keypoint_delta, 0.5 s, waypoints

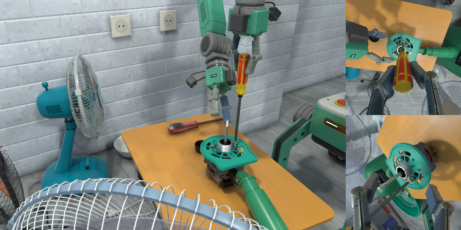R 132 378 710, 3 71 -70, 50 60 63, 81. L 165 224 666, 0 100 -2, 70 -1 -71, 24. Base. Camera 788, 0 46 89, 100 0 0

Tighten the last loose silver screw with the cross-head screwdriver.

R500500500500500500500500500 L500500496491500543516499465 B500500500
